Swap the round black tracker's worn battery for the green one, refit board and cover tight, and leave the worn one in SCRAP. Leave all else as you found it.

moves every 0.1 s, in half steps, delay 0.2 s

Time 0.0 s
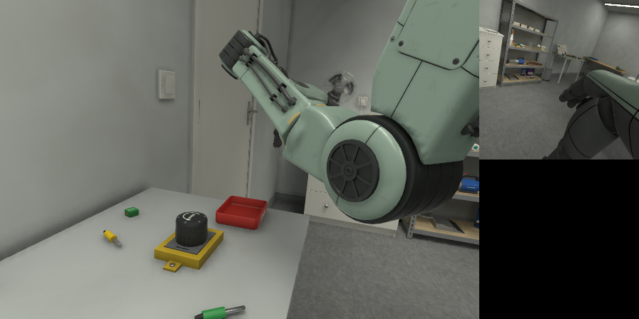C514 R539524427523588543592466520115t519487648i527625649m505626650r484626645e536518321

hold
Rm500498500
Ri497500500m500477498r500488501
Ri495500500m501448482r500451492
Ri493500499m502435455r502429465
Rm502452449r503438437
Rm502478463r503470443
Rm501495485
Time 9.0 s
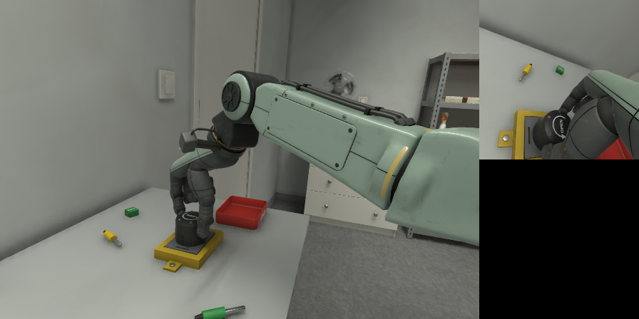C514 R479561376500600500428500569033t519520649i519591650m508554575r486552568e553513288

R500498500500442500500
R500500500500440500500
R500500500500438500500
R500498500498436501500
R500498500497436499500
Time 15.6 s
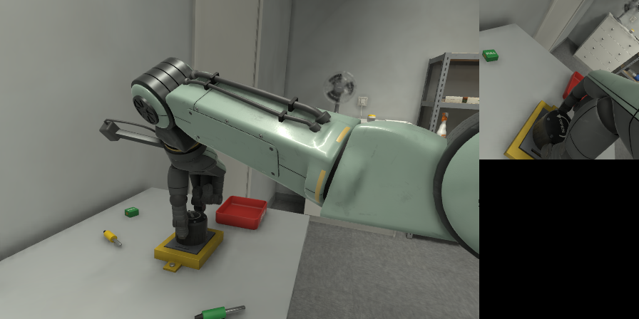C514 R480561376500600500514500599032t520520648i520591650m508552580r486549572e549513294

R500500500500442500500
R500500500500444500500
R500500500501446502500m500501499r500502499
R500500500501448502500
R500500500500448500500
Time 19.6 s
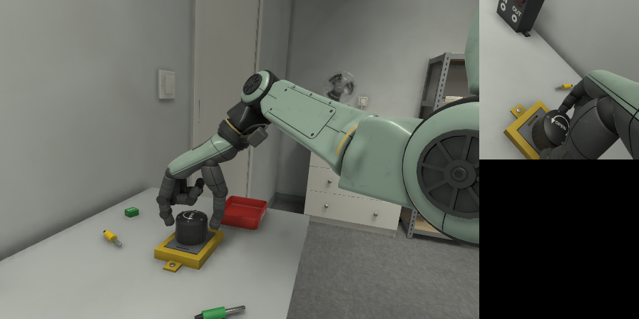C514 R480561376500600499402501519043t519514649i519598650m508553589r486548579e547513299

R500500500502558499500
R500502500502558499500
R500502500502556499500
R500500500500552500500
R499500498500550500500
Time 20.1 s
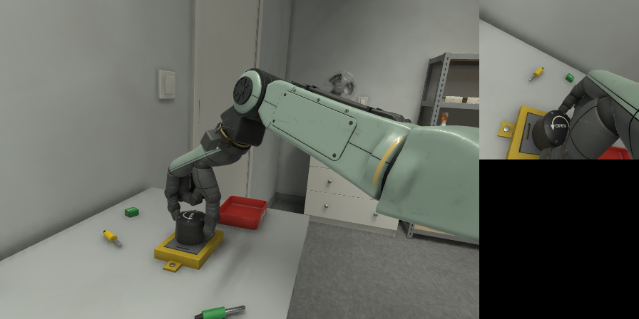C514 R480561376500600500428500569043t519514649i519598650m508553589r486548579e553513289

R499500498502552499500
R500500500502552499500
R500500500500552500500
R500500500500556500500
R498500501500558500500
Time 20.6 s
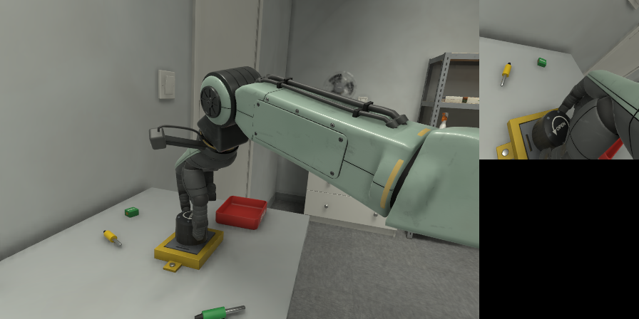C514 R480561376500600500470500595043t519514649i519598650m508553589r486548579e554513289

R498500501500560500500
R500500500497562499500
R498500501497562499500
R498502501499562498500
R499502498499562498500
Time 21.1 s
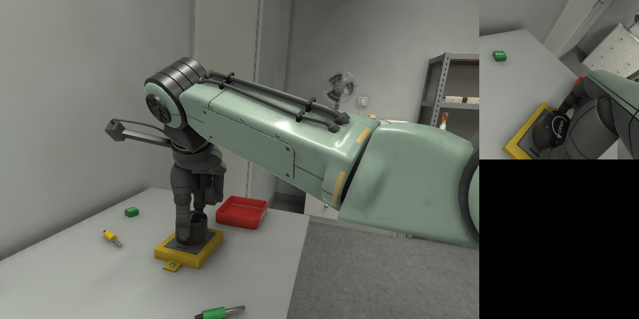C514 R480561376499600500528500596043t519514649i519598650m508553589r486548579e546513296

R499500498497562499500
R500500500497562499500t500501500i500499500
R498500501497552499500t500504500i500496500
R498500501497538499500t500505500i500495500
R500500500498522501500t500505500i500495500
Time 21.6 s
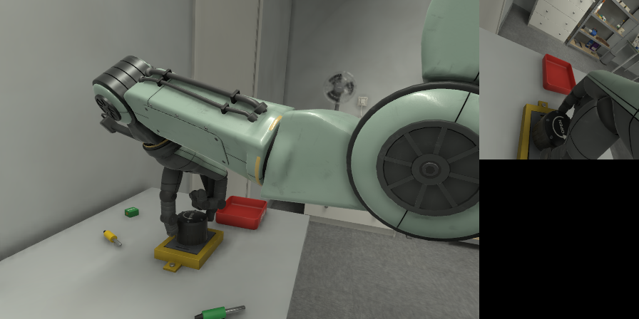C514 R480561376500600501575500566041t519515649i519597650m508553589r486548579e531511305

R502500499500508500500t500504500i500495500
Rt500504500i501500500
Rt500505500i500495500
R500500500498488501500t500512498i501488498m500500497r500500497
R500500500500472500500t501519497i502479497m500500496r500500496
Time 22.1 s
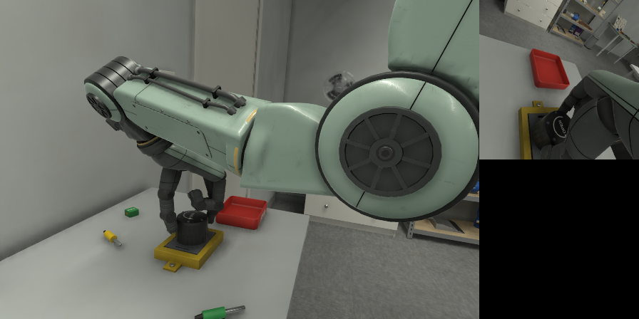C514 R480561376500600500582500558036t520519649i520594650m508553589r486548579e529510307

R500500500500456500500t501520497
R500500500500444500500t501522496i503479496m500500496r500500497
R502500499500440500500m500500496r500500497
R501500497501438502500r500500497
R500500500501436502500m500500496r500501497
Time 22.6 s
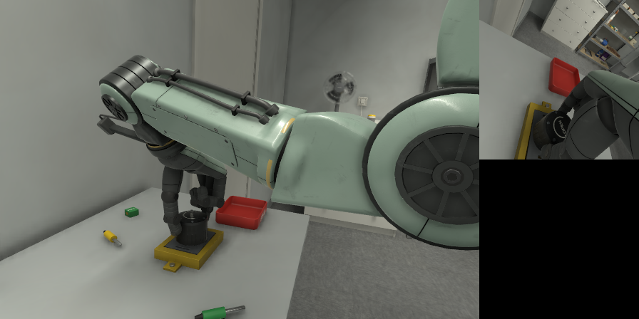C514 R480561376500600499550500586033t520520649i520591650m508553583r486549574e539512300

R500500500501438502500t500521496m500500496r500501497
R502500499501438502500
R502500499501438502500m500500497r500501497
R500500500501440502500
R500500500501440502500m500501498r500501498
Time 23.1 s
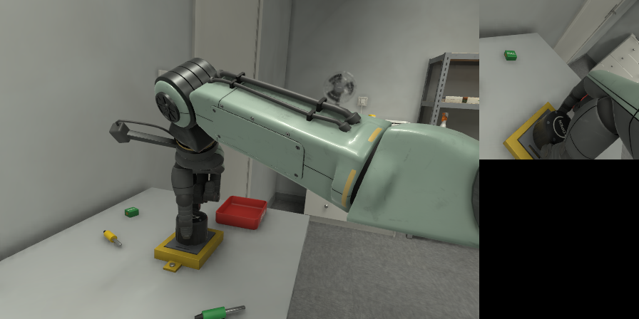C514 R480561376500600499492501600033t520520649i520591650m508553578r486550570e552513292

R502500499501444502500
R501500502500446500500m500501499r500501499
R501500502500448500500
R501500502501448502500
R501500502501448502500
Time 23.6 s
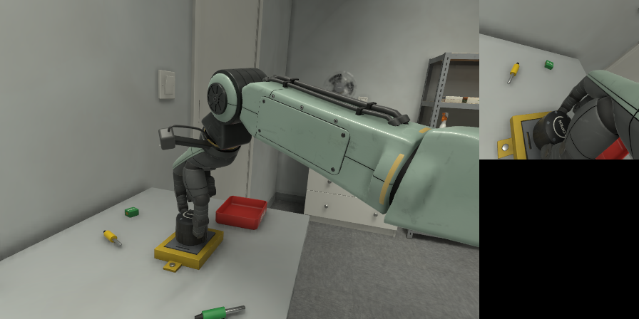C514 R479561376501600500442501582034t520520649i520591650m508554576r486551568e554513288

R501498502500446500500
R501500502498444501500
R501500502498442501500
R501500502500440500500
R501500502500438500500
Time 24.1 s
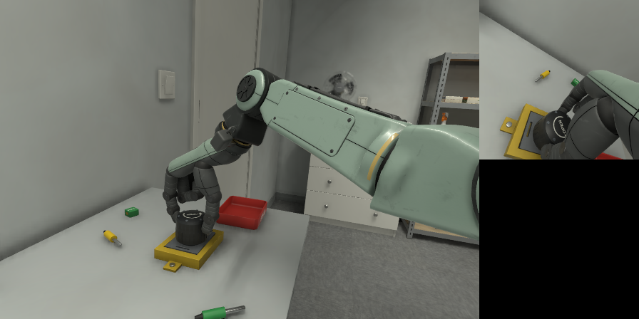C514 R479561376500600500411500546034t520520649i520591650m508554576r486551568e551513291

R501498502498438501500
R501498502498438501500
R499500503498436501500
R499500503498436501500
R501498502497438499500
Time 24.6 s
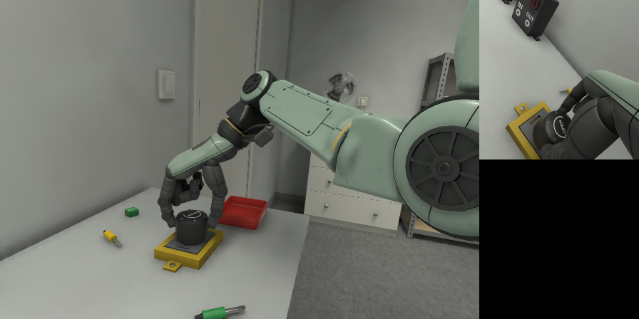C514 R479561376500600501402500483034t520520649i520591650m508554576r486551568e544512308

R501498502499438498500
R499500503500436500500
R499498503498444501500t499511499i501489499
R501498502497458499500t499500500i500500501
R499498503499474498500t500499500i500501500
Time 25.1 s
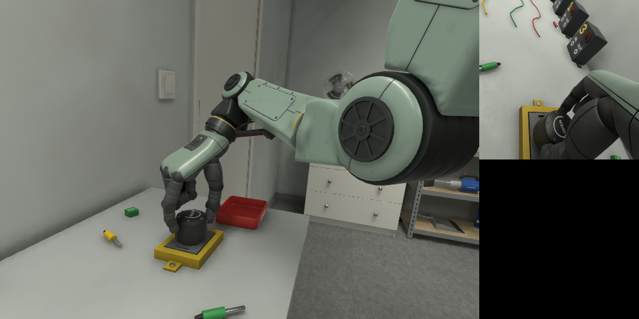C514 R480561376499600500427500431034t520520649i520592650m508554576r486551568e536507323

R498500501499488498500
Rt499499500i500500499
Rt499499500
Rt499495500i500504500m500500501r500500501
Rt499495500i500505500m500499506r500498505
Rt499497500m500498509r500499506
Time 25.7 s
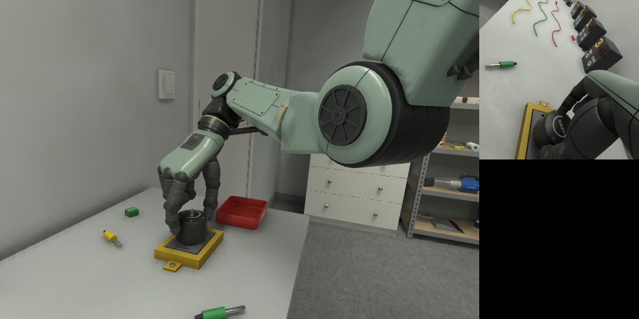C514 R480561376500600500436500423038t521517649i520594650m508554576r486551568e534506326

R500500500500508500500i500501500m500498509r500499506
R500500500500522500500m500500507r500499507
R502500499500538500500m500500505
R502498499501552502500r500499504
R502500499501560502500
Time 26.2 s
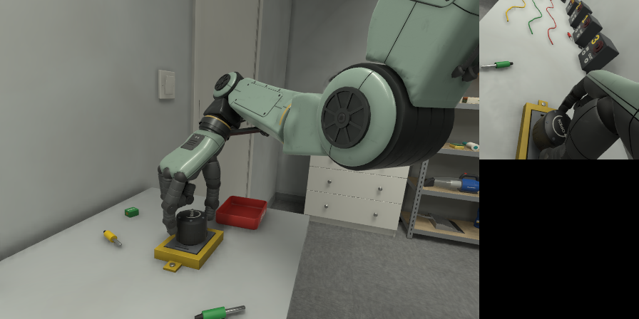C514 R479561376500600500427500431043t519514649i520598650m508552587r486549577e536507323

R499500498500562500500r500500501
R499500498500562500500
R500500500502562499500
R500500500502562499500
R500500500503560501500
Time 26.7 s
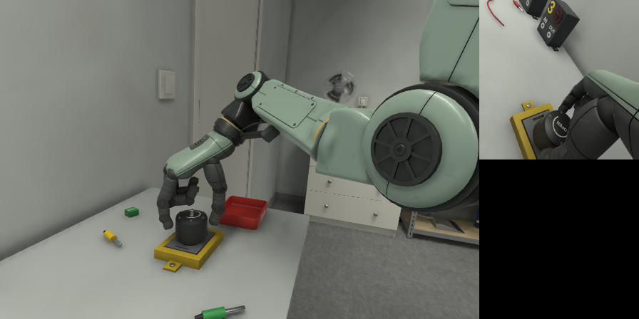C514 R480560376500600499402500483042t519514649i520598650m508552589r486549579e544512307

R500500500503560501500
R500500500500562500500
R500500500500560500500
R500502500502558499500
R499502498502556499500
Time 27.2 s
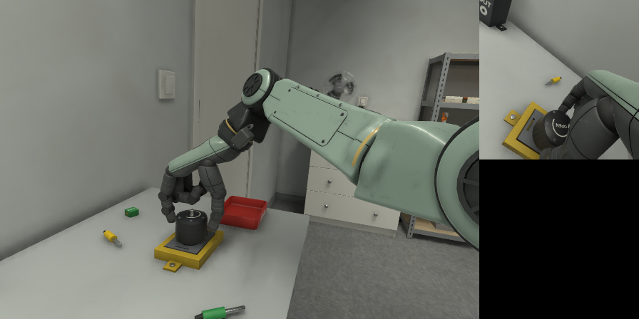C514 R480560376500600499407500536042t519514649i520598650m508552589r486549579e549513295

R499500498502554499500
R500500500502552499500
R498500501502552499500
R500500500500552500500
R500500500500552500500
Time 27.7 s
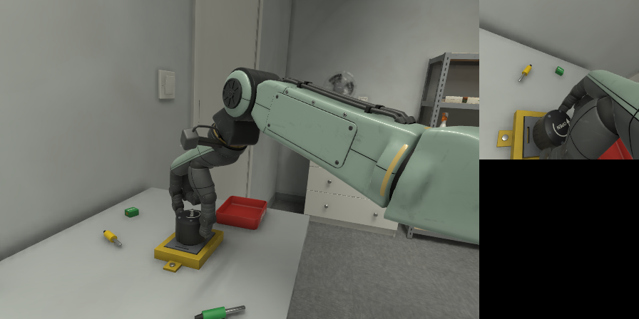C514 R480560376500600500442500582042t519514649i520598650m508552589r486549579e554513288

R500500500500554500500
R500500500500556500500
R498500501500560500500
R498500501500562500500
R498500501499562498500
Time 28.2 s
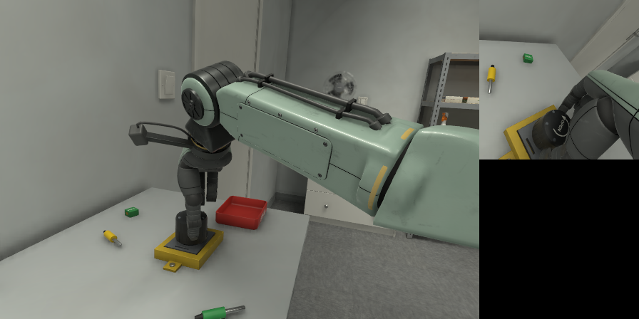C514 R480560376500600500486500599042t519514649i520598650m508552589r486549579e553513290

R499502498497562499500
R499500498497562499500
R500500500499562498500
R500500500499562498500
R500502500497558499500t500503500i500497500
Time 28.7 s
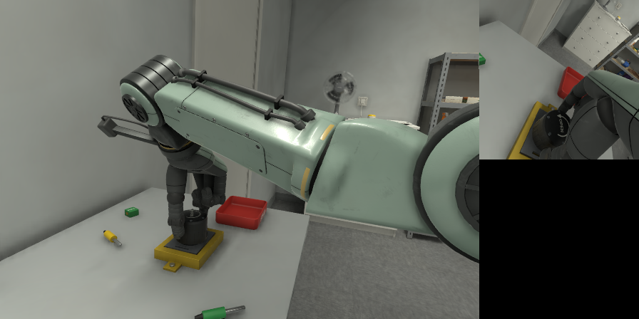C514 R480560376499600501550500587042t519514649i520598650m508552589r486549579e538512301

R500500500497546499500t500505500i500495500
R500500500497532499500t500505500
Rt500505500i500495500
Rt500504500i500495500
R500500500500500500500t501500500i500499500
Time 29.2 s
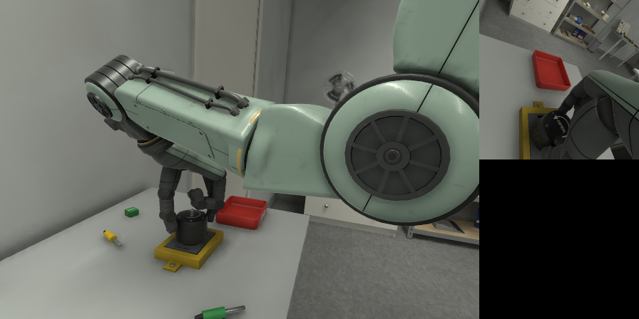C514 R480560376500600500581500558036t519518649i520594650m508552589r486549579e528510307

R500500500500496500500t501508499i501492499m500500499r500500499
R500500500500482500500t501516498i502485498m500500496r500500496
R500500500500464500500t501521497i502480497
R500500500500450500500m500500496r500500496
R500500500501442502500t501522496i503479496m500500496r500500497
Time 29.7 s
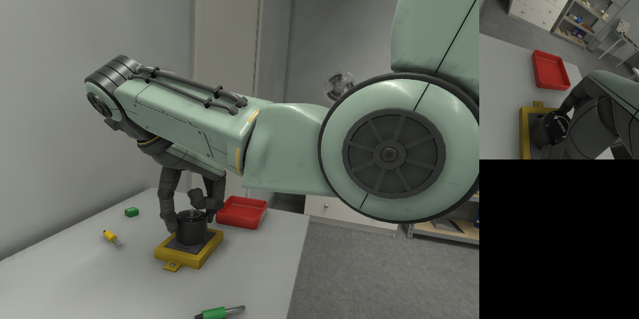C514 R480560376500600500578500563034t520519649i520591650m508552588r486549578e530510306

R500500500501438502500m500500496r500500497
R500500500500438500500m500500496r500501497
R500500500500438500500m500500496r500501497
R500500500501438502500
R500500500501438502500i502479496m500500497r500501497
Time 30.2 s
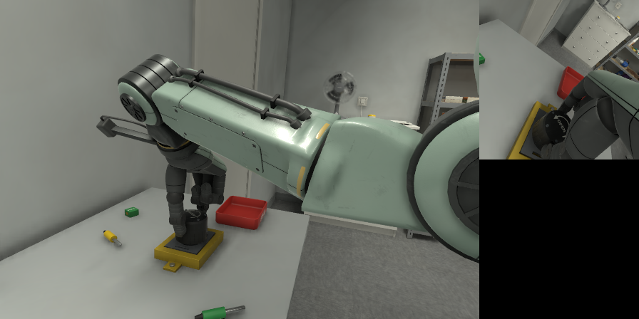C514 R480560376501600500528500596033t520520649i520591650m508552581r486549572e546513296

R500500500501440502500
R500500500501442502500m500501498r500501497
R500500500501444502500
R500500500500446500500
R500500500500448500500
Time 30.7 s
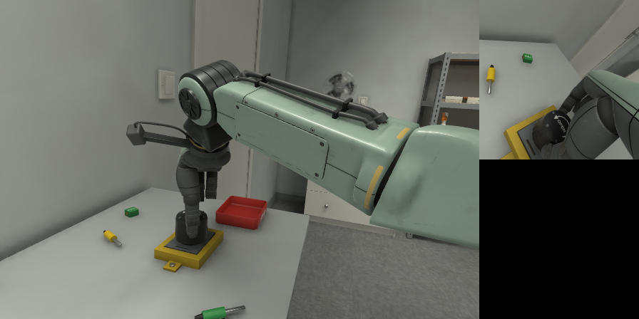C514 R480560376500600500470500595033t520520649i519591650m508553577r486551568e554513289

R500500500500448500500
R500500500500448500500
R500500500500448500500
R500500500500448500500
R500500500498444501500
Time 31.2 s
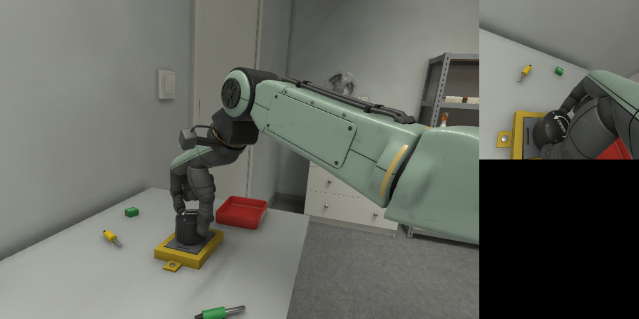C514 R479560376500600500428500569033t520520649i519591650m508553577r486551567e553513289

R501500502498440501500
R501500502500440500500t499521496m500501499r500501500
R500500500500440500500
R500500500499438498500
R500500500499438498500
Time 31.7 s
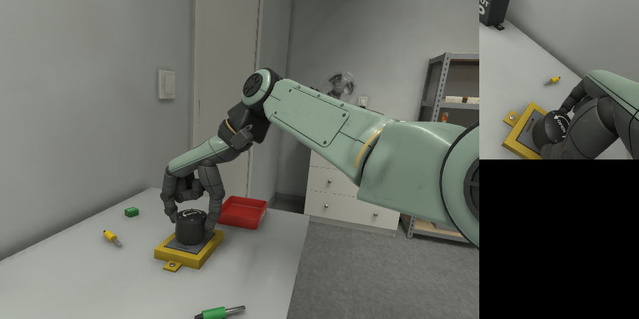C514 R479560376500600500402499520033t520520649i519591650m508554576r486551567e547513299

R500500500497436499500
R501500502497438499500
R501500502499440498500
R500500500499450498500
R500498500499466498500
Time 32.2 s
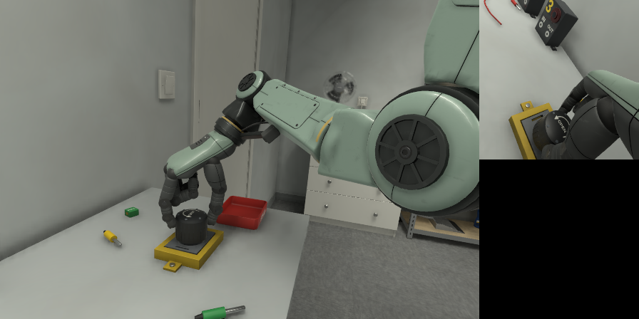C514 R479560376499600500408499462033t518520648i519591650m508554576r486552567e540510316

R500490500499482498500
R499480498
R500464500
R502454499
R500460500
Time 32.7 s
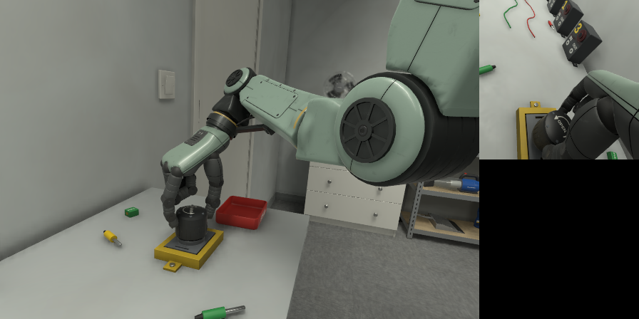C514 R479558376500600500418500442033t518520648i519591650m508554576r486552567e538508320

R500474500
R500488500t502521496
hold
hold
R495496491500502500500
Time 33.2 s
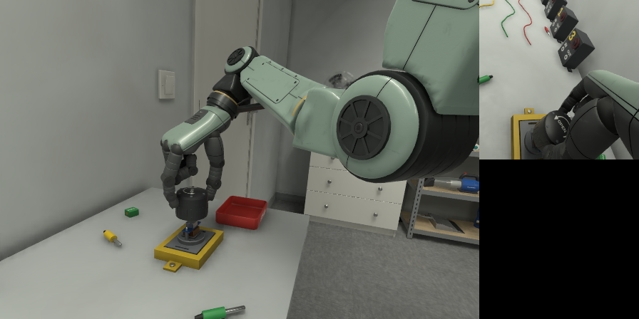C514 R480549376500600500418500442034t518520648i519591650m508554576r486552567e537508322

R489492481500506500500
R478492463500512500500
R465494447500518500500
R456500433500526500500
R450510425500532500500
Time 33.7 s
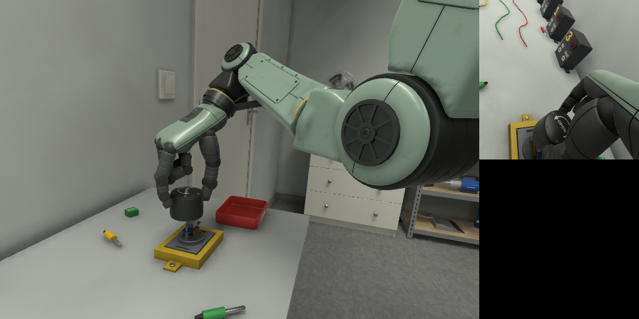C514 R476548370500600500415500448034t518520648i519591650m508554576r486552567e538510315

R450522423501534502500
R454532428501536502500
R462546439499532503500
R471554456499526503500
R485554476501518502500t503521497
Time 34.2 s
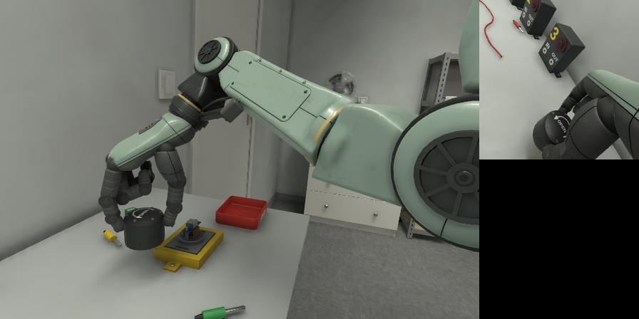C514 R462553350501600500403501477033t518520648i519591650m508554576r486552567e546513298

R495546491501508502500
R499536498
R500522500
R500510500
hold
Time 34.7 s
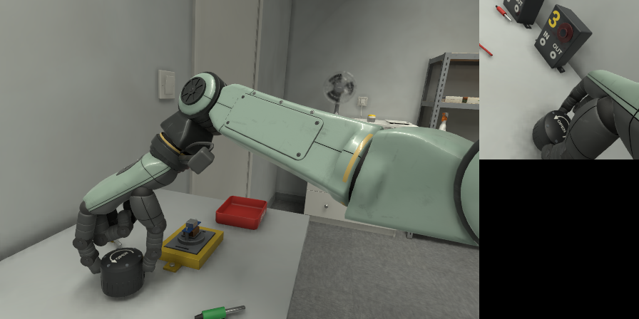C514 R459565346501600500401500488034t519520649i519591650m508554576r486552567e549513294

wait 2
Rt500511499i501489499
Rt499500500i500499500
Rt500499500i500501500
hold
Rt501500500i500501500
Rt500499500i500501500
Rt500495500i500505500m500500501r500500501
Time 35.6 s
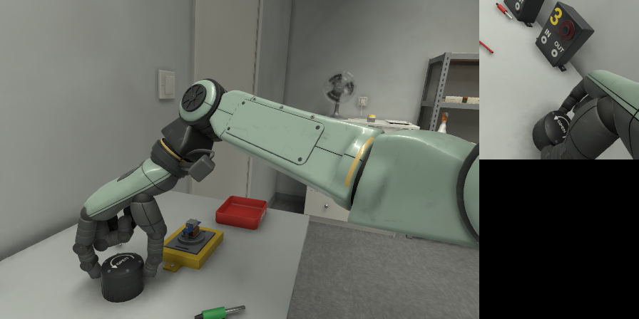C514 R459566346500600500401500487037t519518649i519593650m508554576r486552567e549513294

Rt500493500i500507500m500499506r500498505
Rt500495500m500499507r500499506
R500494500t500498500i500503500m500500507r500499506
R500482500m500500507r500499506
R500470500t500501500m500500506r500499505
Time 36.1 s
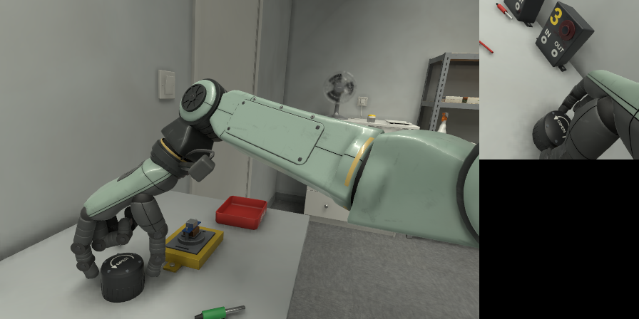C514 R459566346500600500401500487046t519512649i519600650m508553582r486550572e549513294

R501460502m500499505r500498505
R505456509494506500500t500504500i500496500
R512456521487512499500t500507500i500493500
R523460545475518496500t500510500i500490500m500500501
R538468567467526497500t500511500i500489500
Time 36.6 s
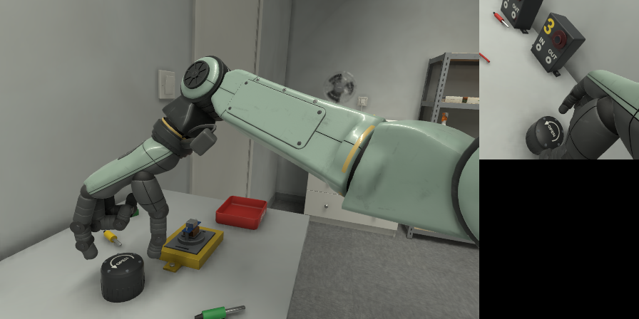C514 R460556347500600497400499491042t519514649i519598650m508552589r486548579e548513296

R549476584463530499500t500511500i501489500
R555484590462530501500t500510500i501489500
R558494592463530505500t500504500i501495500
R558502592466528506500t500503500i500496500
R553508585470526505500t500501499i500497499
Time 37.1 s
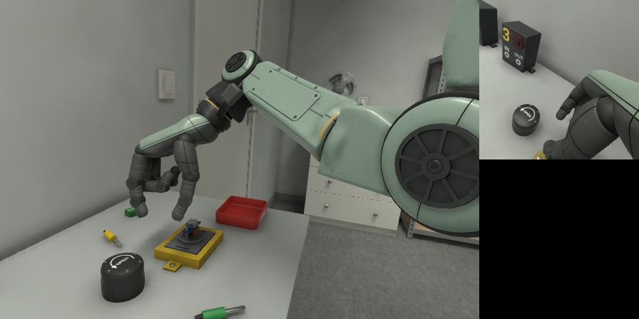C514 R472549366494594465401500517019t519529649i520582650m508552590r486548580e543511311

R547512574476522505500t501508498i501491498m500500498r500500498
R536514555484514504500t500502500i500499500m500501500r500501500
R523512534492508501500t500505499i500496499m500500499r500500499
R513508517t499497501i499504501m500500501r500500501
Rt500499501
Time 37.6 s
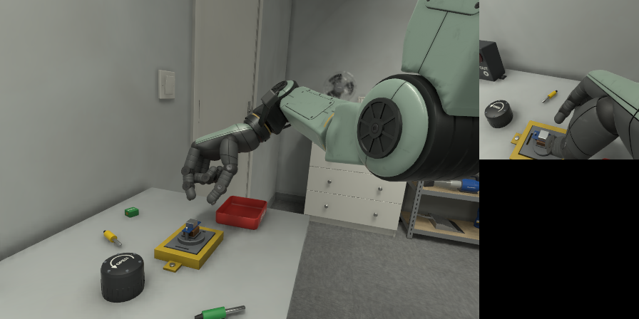C514 R484551385480582446407500536012t520534648i521577649m508553589r486549579e544508325

R500500500502500499500t500498501
hold
hold
R495504493
R490508485
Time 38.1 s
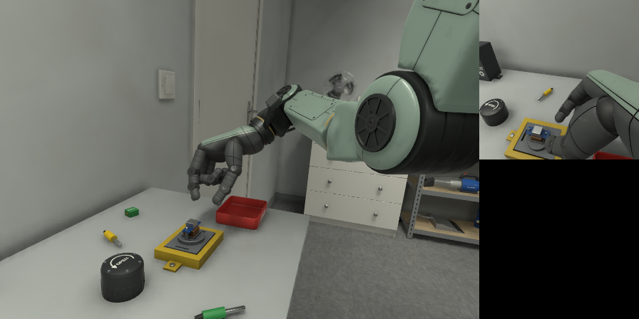C514 R485552386480582446407501537014t519533649i520579650m508552589r486548579e544507326

R481518471
R471530457t500501500
R476534460t500505500i500497500
R488530479t500506500i500496500
R497520493i501496500
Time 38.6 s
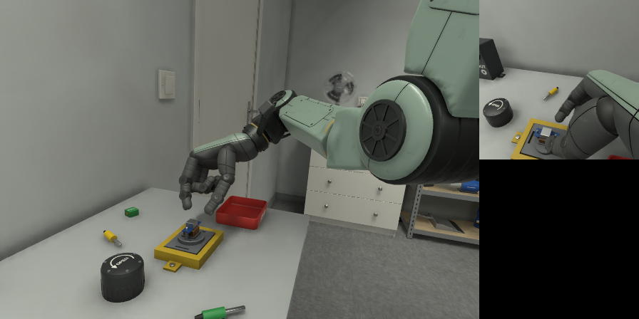C514 R481557379480582446407501536014t519533649i520579650m508552589r486548579e543509319

R499508498t500505500i501495500
Rt500505500i501496500
Rt500500499i500496500
Rt500499499i500496500
R500500500t500502499i499500500
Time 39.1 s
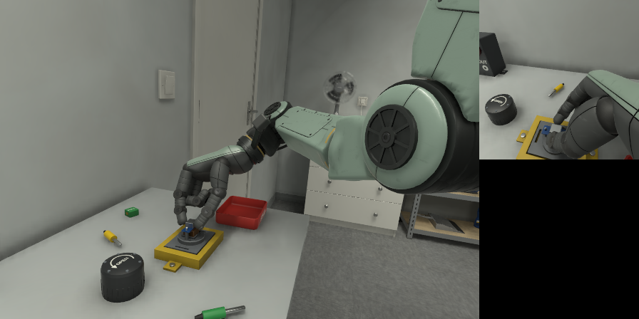C514 R480561377480582446407501537004t520540649i521573650m508552589r486548579e544510318

Rt501509498i501496498m500500499r500500499
Rt501514497i501491497m500500496r500500496
Rt501516496i502487496
R500492500t501514496i502487496m500500496r500500496
R500482500m500500496r500500497
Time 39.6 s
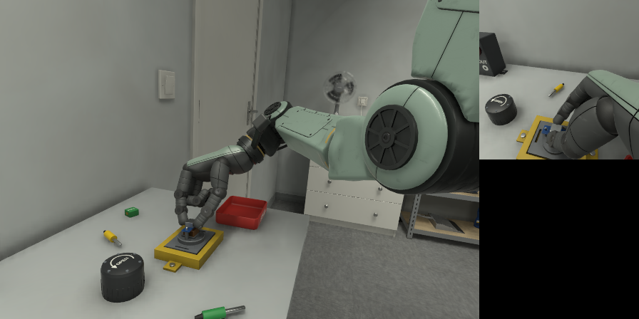C514 R480561377480582446407501537002t520542648i521572650m508553587r486548577e544510318

R494478513m500500496r500500497
R486480531m500500496r500501497
R476490556m500500496r500501497
R467502578
R466512581m500500497r500501497
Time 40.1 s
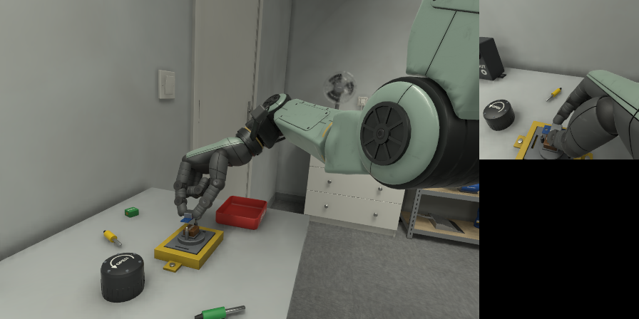C514 R478556380480582447407501537001t520542648i521572650m508553582r486549573e543509321

R470518569t501513496m500500497r500501497
R477522558
R480524550m500501498r500502498
R484532538
R489538528
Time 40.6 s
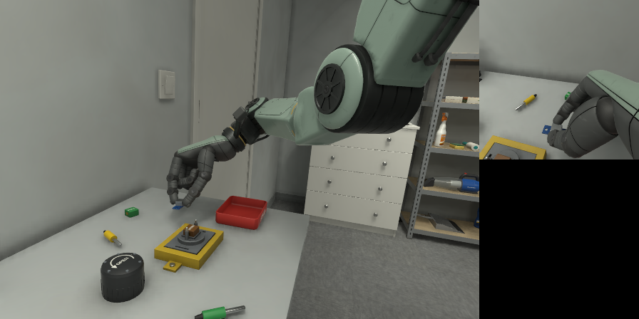C514 R470561401480581446407501536001t519542648i521572650m508553577r486550568e534496347

R492538520
R497532510
R501522502
R500510500
R500502500
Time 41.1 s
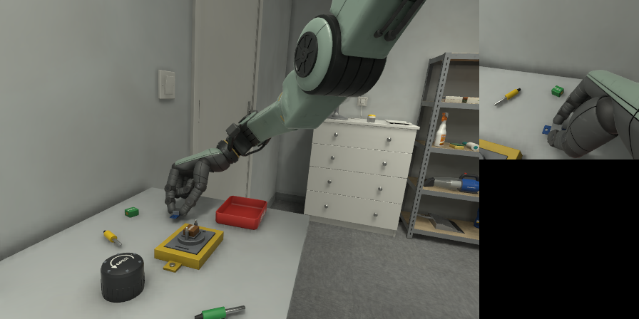C514 R467570407480582446407501536002t519542648i521572650m508554576r486552567e531488357

hold
hold
Rt501508498i501492498
Rt500501500i500499500
Rt500499500i500501500
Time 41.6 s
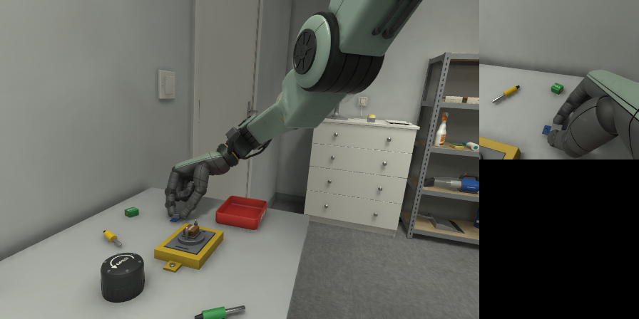C514 R467571407480582446407501537002t519542648i521572650m508554576r486552567e531488357

hold
Rt500499500i500501500
hold
Rt500496500i499504500
Rt501491500i499508500m500501504r500498505
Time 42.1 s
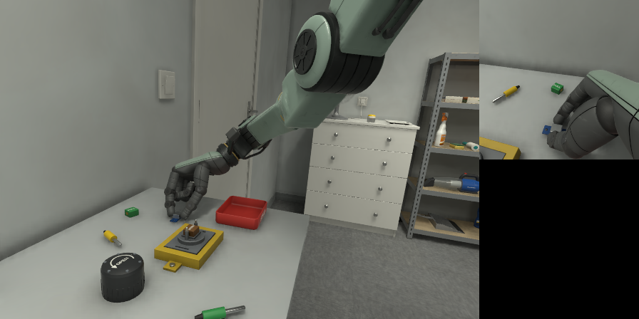C514 R468571407480582447407501537005t519540649i521574650m508554576r486552567e531488357

Rm500500506r500499506
R500492500m500499505r500499506
R500482500t500501500i500498500m500498508r500499507
R502472493t500499500i500501500m499500505
R507462485t500498500m499501504r500498505
